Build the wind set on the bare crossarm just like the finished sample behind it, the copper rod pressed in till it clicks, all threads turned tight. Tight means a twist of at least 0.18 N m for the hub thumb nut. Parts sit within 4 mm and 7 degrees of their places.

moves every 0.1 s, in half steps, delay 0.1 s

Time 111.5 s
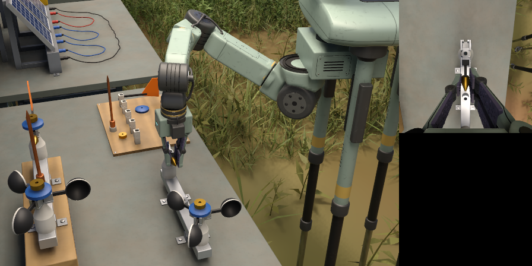C530 R484680531495599511595501532018e498622614

hold
hold
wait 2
R500476500
R499454503
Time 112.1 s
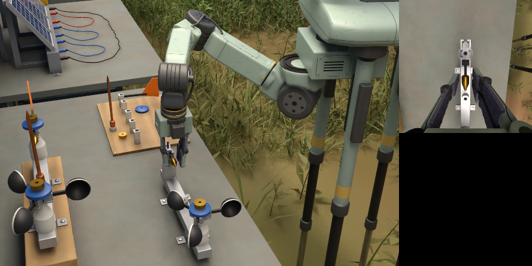C530 R484680531495599511595501532028e498622614

R493440520498498501500
R487440544497492503500
R476456567493484509500
R470474584490476514500e533522597
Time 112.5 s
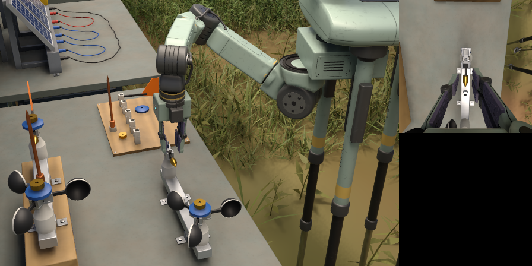C530 R483669535494599510594502534028e502618618

R468490589490472519500e536538604
R469496587493470520496
R470500584496468523500
R469502587499468524500
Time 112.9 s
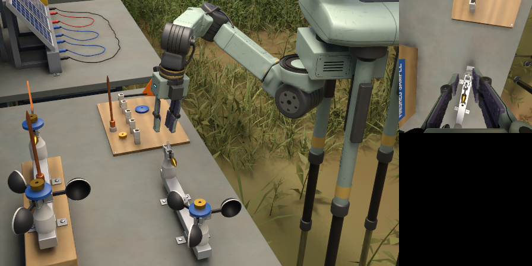C530 R477666553481598501585516551028e510625638

R468506589505470524500
R467508592509470522500
R467508594514470520500
R468510596517472517500e551546555
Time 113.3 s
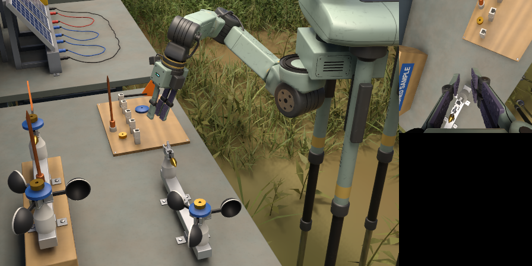C530 R470667571465594496567528569024e521634656

R468512596522472513500
R466514596525472510500
R466514596526472505500
R468516600526472501500
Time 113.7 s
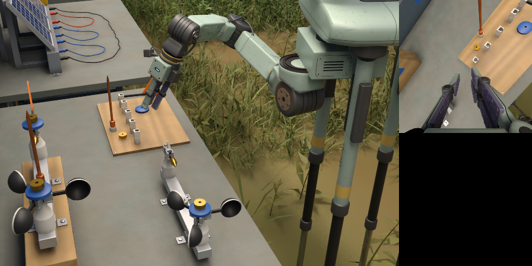C530 R463669592456590501548523585024e532642666

R468518600526472496500
R469518598524470495500
R468520600521470492500
R465522605519468488500
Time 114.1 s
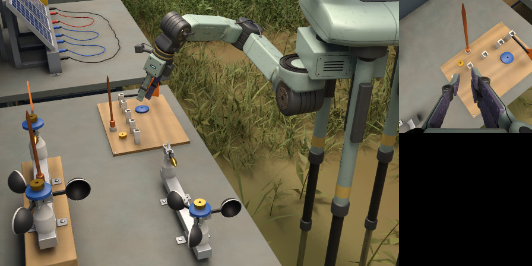C530 R456672613456590507529506595024e541647672

R467522603515466488500
R467524603508464488500
R468526600502464489500
R468528600498464490500
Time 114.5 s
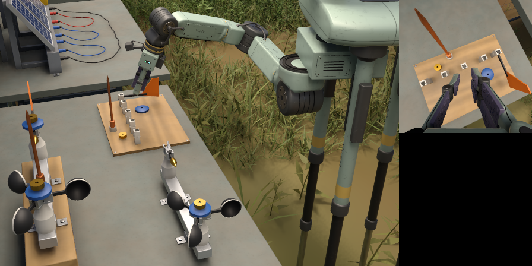C530 R449677635463593506505495600024e546651674

R468528596496464495500
R470528589495466498500
R473530581496472500500
R476530567496480501500
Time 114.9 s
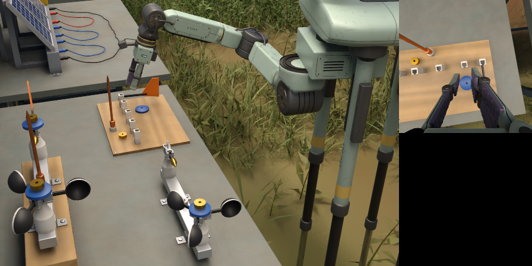C530 R443683655468594494479499598024e546657675

R484528547499488503500
R490524530
R494516513
R497506503
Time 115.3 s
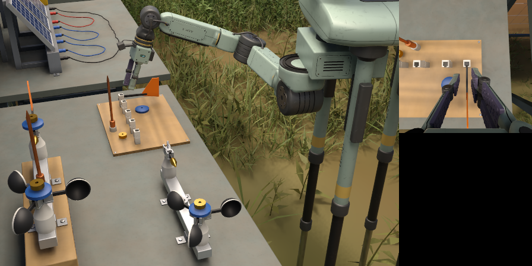C530 R439689666468594489469501595024e544661675

hold
hold
R499518498e501518502
R499536498
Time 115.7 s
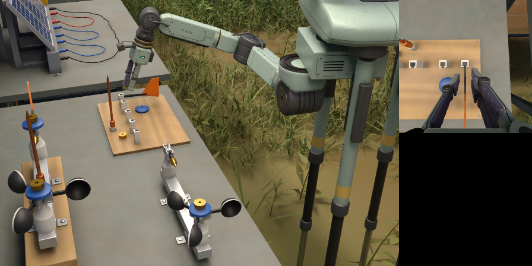C530 R439690667467594489469500595024e544662675

R499546498500498500500
R500540500
R500528500
R502516499
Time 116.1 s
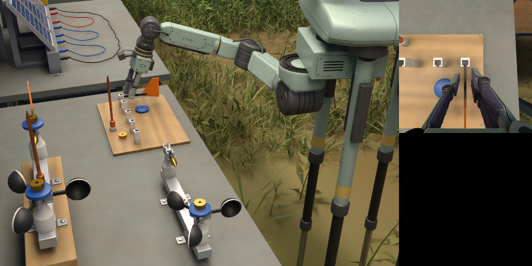C530 R438699666467594489469500595024e545667675

hold
hold
R500500500500500500476
hold
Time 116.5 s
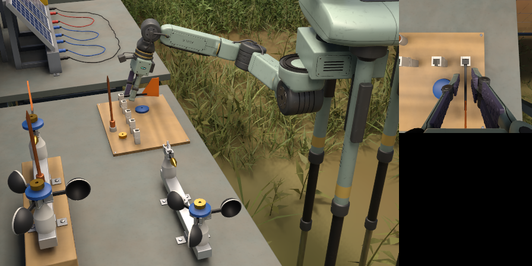C530 R439700666467594489469500595024e545668675

hold
hold
hold
hold
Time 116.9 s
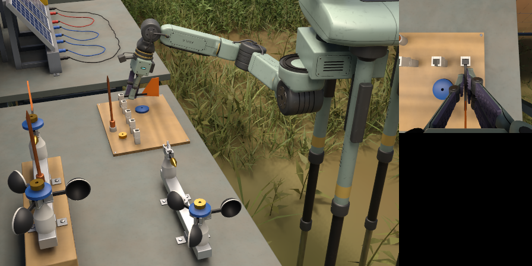C530 R439700666467594489469500595004e545668675

hold
hold
hold
hold
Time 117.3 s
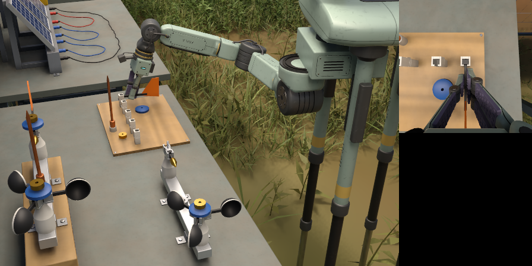C530 R439700666468594489469500595004e545668675

R500494500500500496500
R500486500502500493500
R500476500502500495500
R500466500
R501450497
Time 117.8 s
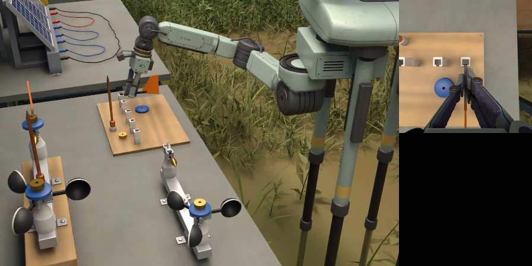C530 R439698666471595490469500595004e543665674

R504440488502498499500
R512436463509488501500
R520442441515480501500
R522452429520474503500
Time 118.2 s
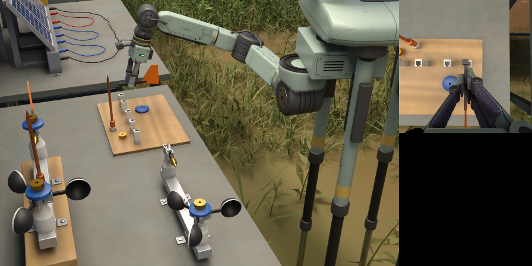C530 R440686663471595492466498594004e543659674

R523464431521472505500
R525472431523470509500
R524474429524470508500
R523476427524472508500
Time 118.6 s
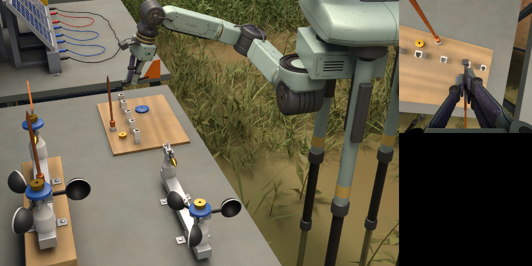C530 R445678648467595501449481584004e545653674

R523480427523472509500e499488498
R525480424521470509500e497490497
R527482419520468507500e493482494
R527482415517466506500
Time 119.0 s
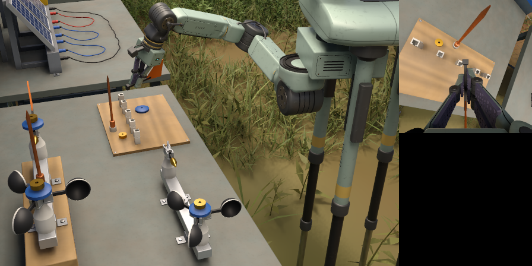C530 R450673633460591510434464566004e545649674

R528484410514464503500
R530486409510464498500
R530486409507462495500
R530488411503462490500
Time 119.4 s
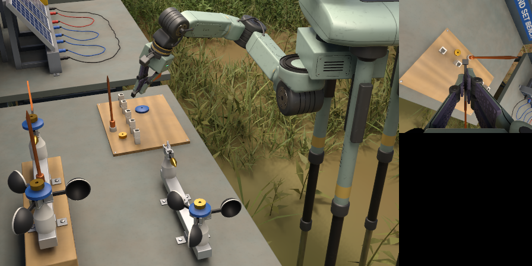C530 R456670614455589509422456543004e542644671

R529490414499464487500
R525492420496466484500
R525494424495468481500
R526496428491468478500
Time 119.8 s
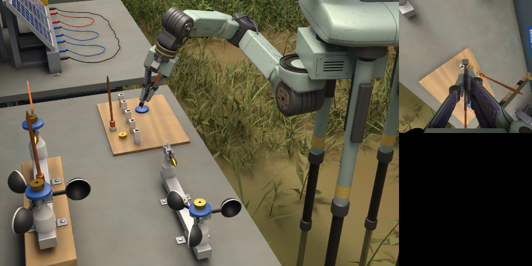C530 R462667596461592499410462520004e534641667

R524496433490470478500
R523496436489470476500
R521498438489470476500
R523500438489470476500
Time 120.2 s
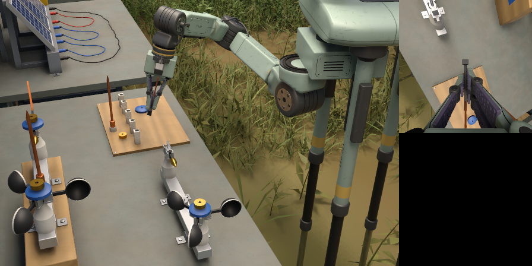C530 R467666581478597486402478501004e524642661

R523502438490472478500
R523502438490472478500e464498469
R523506438488472479500e469492469
R521512438490478485500
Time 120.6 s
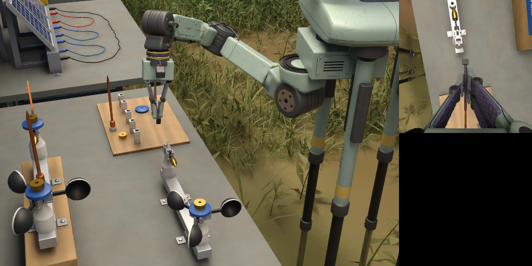C530 R472667568499597476402494481004e515643654

R520522441493484492500
R514532463497492497500
R505534485
R500522500
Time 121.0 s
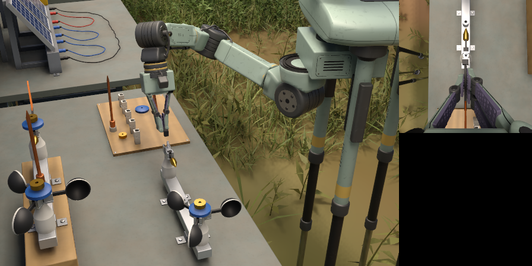C530 R476671557510595471405500469004e509645649

hold
hold
hold
R499506498498500501500
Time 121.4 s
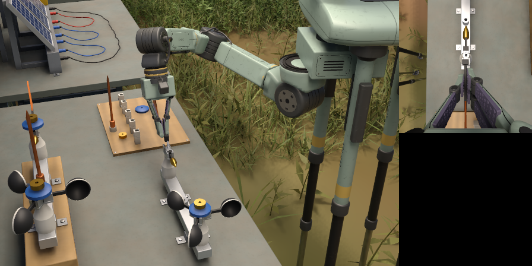C530 R476674557509595471405500469004e509647650

R499512496496500501500
R499512498
R500508500
R500510500
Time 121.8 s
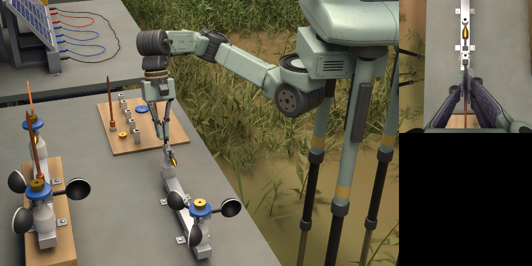C530 R476676556509595469405499469004e510648650

R500512500
R500508500
hold
hold
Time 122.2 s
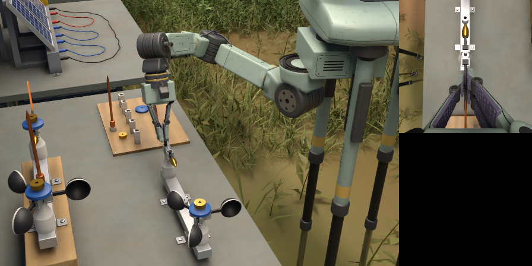C530 R476677556509595469405499469004e510649651

R500510500
R499520498
R499520498500498500500
R499512498
R500506500501498502500
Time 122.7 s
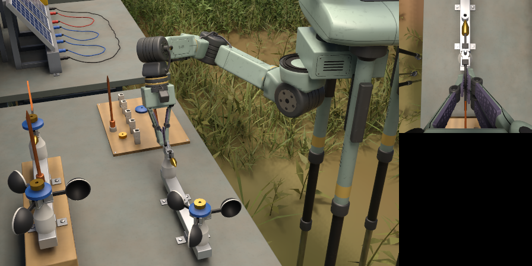C530 R476680556509595469405499468004e509651651

R500504500500498500514
hold
R500502500500500500500
hold
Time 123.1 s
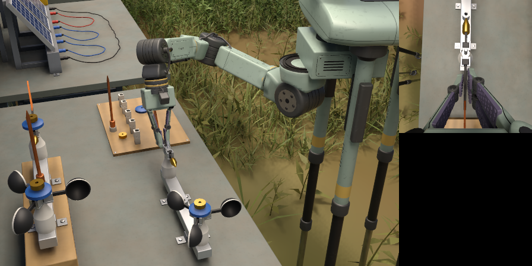C530 R476681556509595470406499467012e509652651

hold
hold
R500476500
R500452500
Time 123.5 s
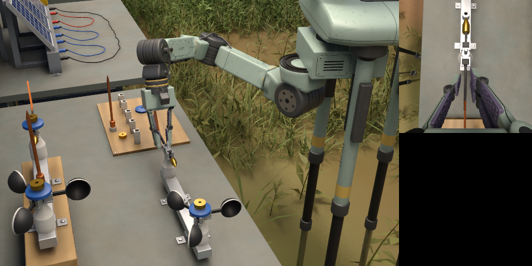C530 R476681556509595470406499467020e509652651

R498430507501498504500
R496422517505496507500
R489428534508492516500
R483442551513488527500
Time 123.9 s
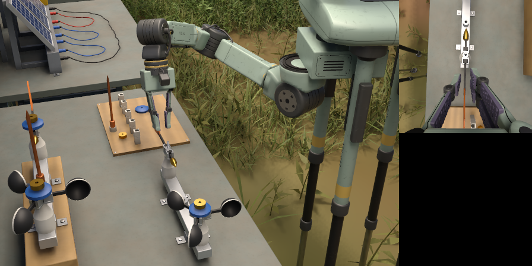C530 R475666558506596472406496465020e510644649

R479462564514486531500
R480480565517488532500
R480494565518488531500
R481498567518488531540e553486538
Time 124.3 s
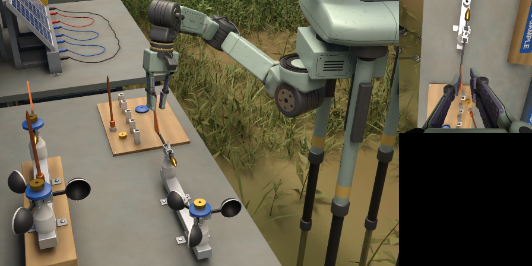C530 R471659571486597482413479455020e516639654

R480504570520488529540e555488537
R478508572521486528540
R476514578525486527540
R476520582526486524500
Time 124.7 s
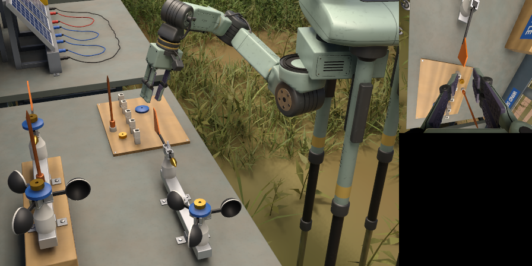C530 R467660586466594494424469443035e527638662

R475526591526482518500
R473530596526480512500
R471534599522480502500
R473538598519480493500
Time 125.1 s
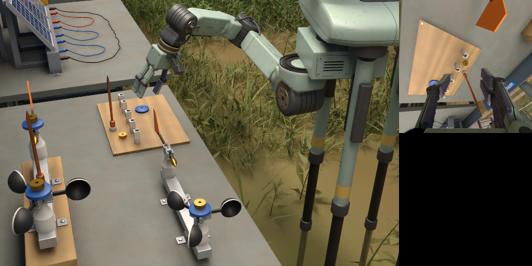C530 R461666606456589506436473428064e537643669

R474544600515478484500
R475546597510478477500
R476546588506478472500
R479544581501478470500e497492497
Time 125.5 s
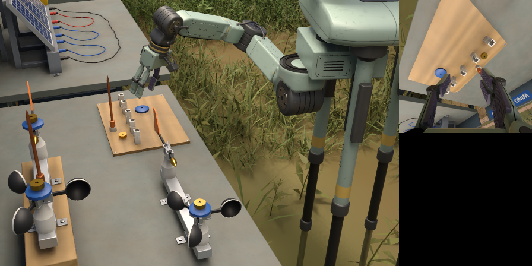C530 R456675627467594508446487417064e543649673

R482544575499478468500e491482493
R484542575497480469500e479494491
R482546571496480472500e476488488
R480552572496480474500e473492487
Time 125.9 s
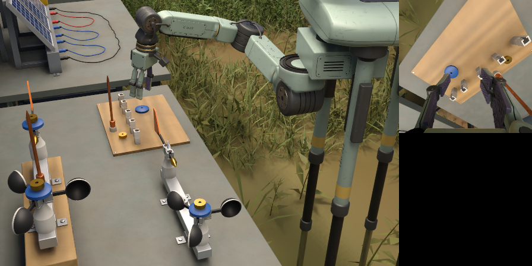C530 R452684643489599502457497410064e541648672

R484552564498484484500
R487552550501488491500
R493548526501494497500
R497540508
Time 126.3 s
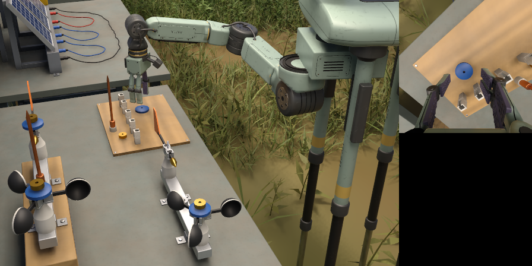C530 R449696655500600500467500406064e537649670

R500524500
hold
hold
hold
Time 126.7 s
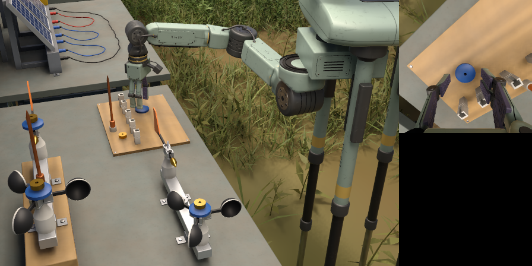C530 R448700655500600500467500405064e537652671

R500510500
R502522499
R502528499
R500526500
R500520500
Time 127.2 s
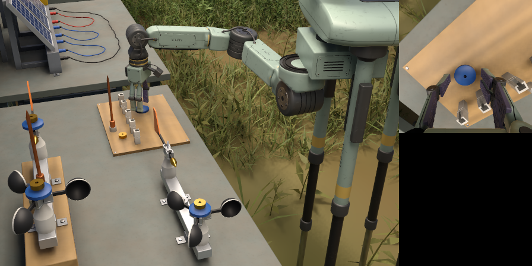C530 R449703655500600500467500405064e537654671

R500512500
hold
hold
R500500500500500500476
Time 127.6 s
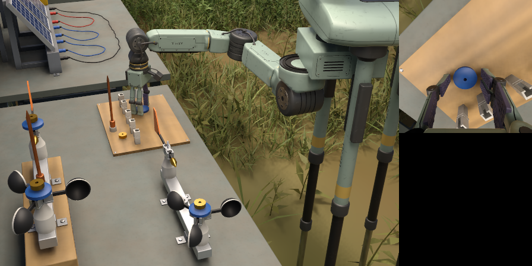C530 R449706655500600500467500405064e537655671

hold
hold
hold
hold
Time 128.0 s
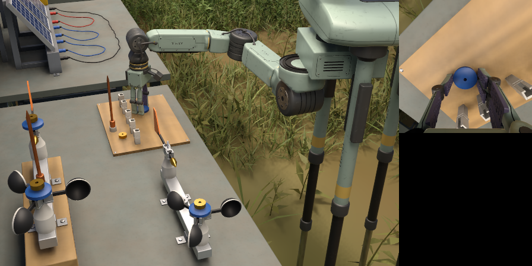C530 R449706655500600500467500405049e537655671

hold
hold
hold
hold
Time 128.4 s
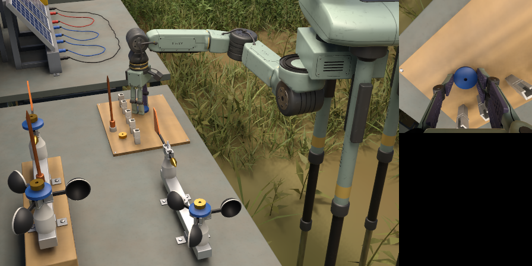C530 R449706655500600500467500405048e537655671

hold
R500474500
R500448500
R502420495
R503412486501500502500
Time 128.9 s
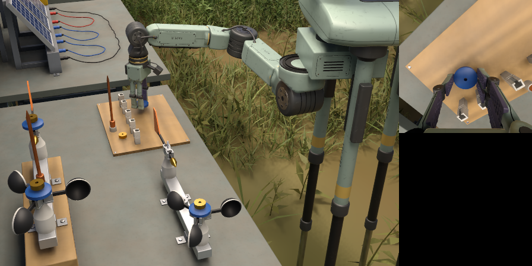C530 R449699655500600500467500406048e537653671

R507406461506498510500
R512414437510498520500
R518422418511496530500
R519432409511496534500
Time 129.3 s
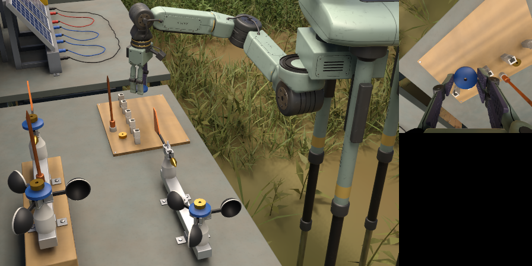C530 R451680645489599505468502405048e539643670

R520444400509496535500
R520452396504496533500
R521456393501496530500
R521460391497494525500
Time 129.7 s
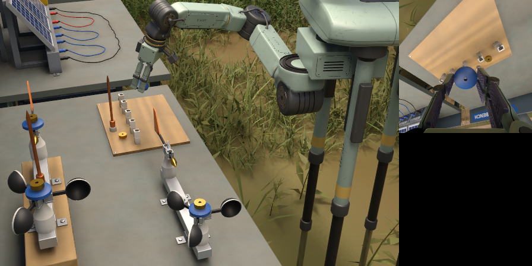C530 R455669625465593511471500404048e546636671

R524466388493494515500
R523470386490494508500
R525474387489494498500
R525478386488494490500
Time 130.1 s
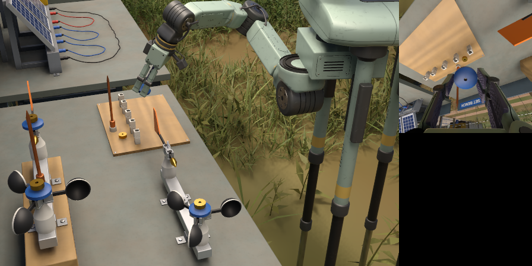C530 R460662601455589505475493404048e543631668

R527480385488494481500
R527484387490494474500e413488439
R527490387494494468500e397502428
R527496387497494465500e403492415
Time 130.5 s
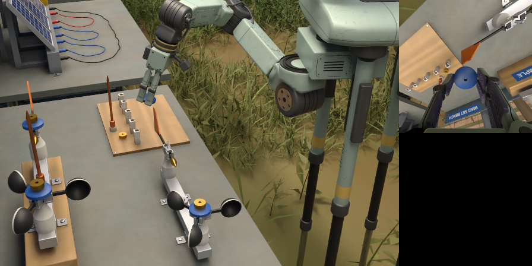C530 R466658577469595497477489403048e528626657

R529502386501496463500
R528508393504496466500
R523518410505498474500
R518526425504498483500
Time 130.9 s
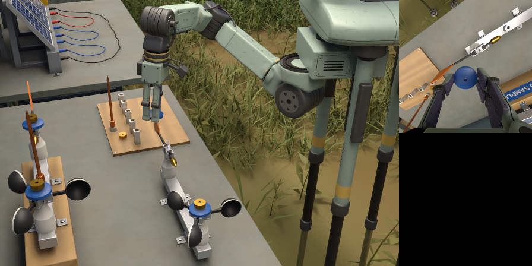C530 R471658554494600498479497402048e510623638

R512534448
R506534472501498497500
R503522490499500498500
hold
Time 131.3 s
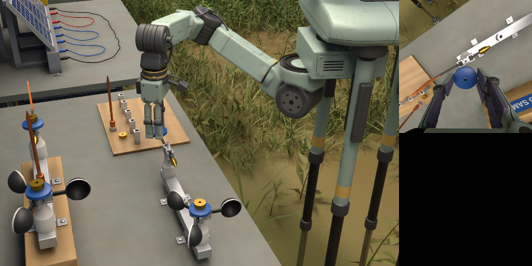C530 R474665545500600501479500402048e503624628

hold
hold
R512504498
R524510495501500502500
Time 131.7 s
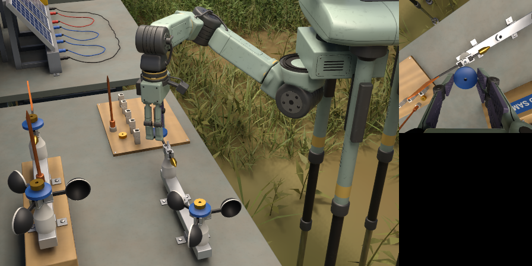C530 R474665545500600500479500402048e503624628

R532516494
R530518495
R518516497
R506512500
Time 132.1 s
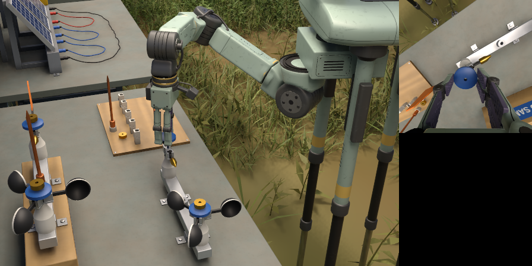C530 R480669543499600500479500402048e504624629

R500510500
R500512500
hold
R500504500
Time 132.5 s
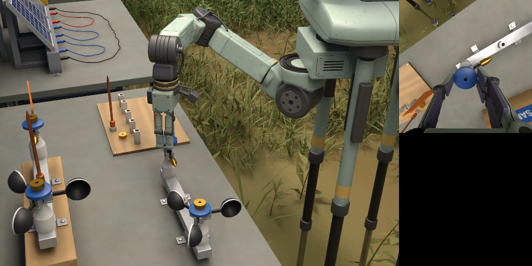C530 R480671543499600500479500402048e503625629

hold
hold
R500508500
R500518500
R500520500
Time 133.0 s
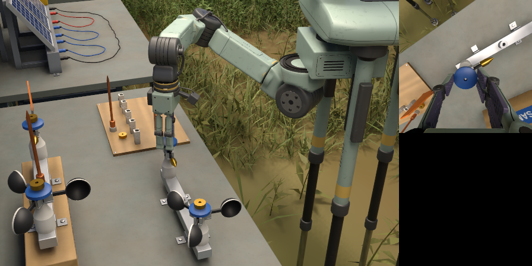C530 R480673543499600500479500402048e503626630

R500514500
R500508500
R500504500500500500511
hold
